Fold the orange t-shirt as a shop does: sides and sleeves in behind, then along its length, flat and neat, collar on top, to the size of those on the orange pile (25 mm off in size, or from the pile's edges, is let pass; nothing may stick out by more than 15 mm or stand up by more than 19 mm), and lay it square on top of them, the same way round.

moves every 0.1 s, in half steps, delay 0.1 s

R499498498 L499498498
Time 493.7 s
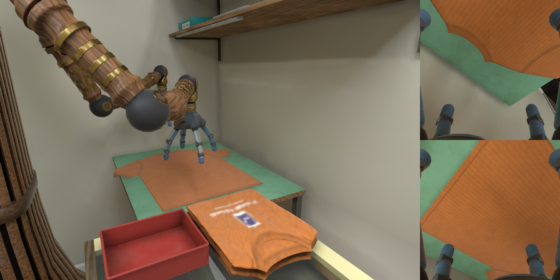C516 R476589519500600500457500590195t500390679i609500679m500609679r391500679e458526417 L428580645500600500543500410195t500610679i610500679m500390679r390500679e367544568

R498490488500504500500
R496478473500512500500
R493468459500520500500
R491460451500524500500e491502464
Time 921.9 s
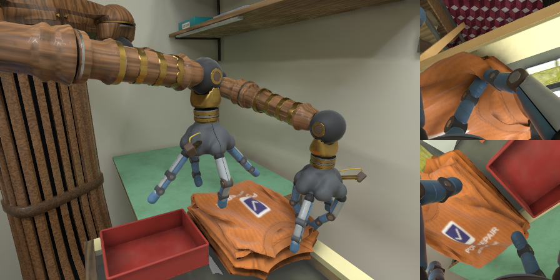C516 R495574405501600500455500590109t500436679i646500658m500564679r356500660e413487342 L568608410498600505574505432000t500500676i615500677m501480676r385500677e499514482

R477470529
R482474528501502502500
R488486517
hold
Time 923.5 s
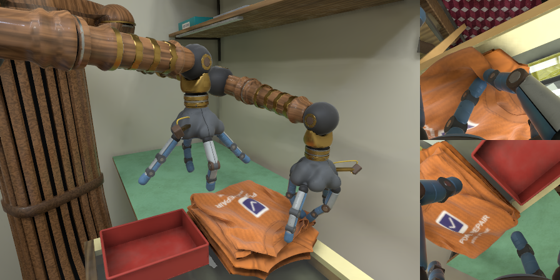C516 R491569411500600500457500590109t500436679i646500658m500564679r356500660e413484342 L565604414500600503569503428000t500500676i615500677m501480676r385500677e507513498

L485498523500508503500
L487498521500506503500
L488500517498506501500
L490504513
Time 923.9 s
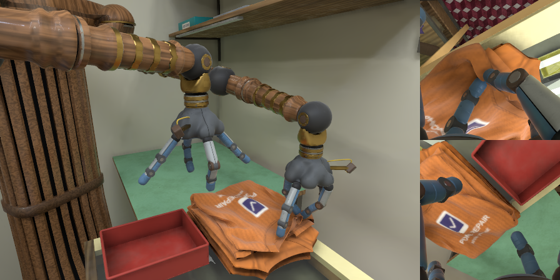C516 R491569411500600500457500590109t500436679i646500658m500564679r356500660e413484342 L563604418499600503565503424000t500500676i615500677m501480676r385500677e509514505

L493510511500502500500
L494512508501502502500
L495512507
L495506504500502500500
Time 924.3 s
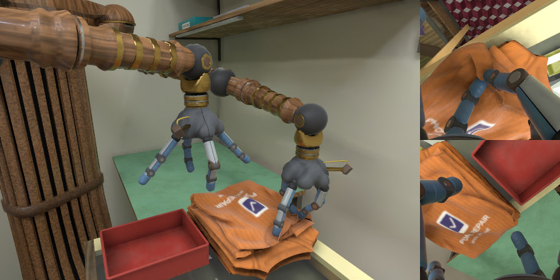C516 R491569411500600500457500590109t500436679i646500658m500564679r356500660e413484342 L562606420498600503564504423000t500500676i615500677m501480676r385500677e509516506

L497502503
hold
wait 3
Lt500494495i503500498m499515492r497500499
Lt500509500i515500492m499505497r485500492
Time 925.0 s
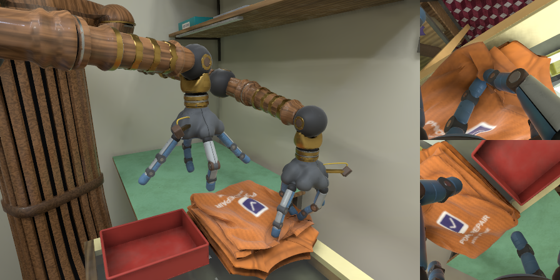C516 R491569411500600500457500590109t500436679i646500658m500564679r356500660e413484342 L562607420499600503563503423000t500500676i615500677m501480676r385500677e509516506

Lt500525503i522500487m499493501r479500488
Lt500528503i522500486m499488503r480500487
Lt500526503i518500487m500487504r484500489
Lt500517501m500491503r489500491
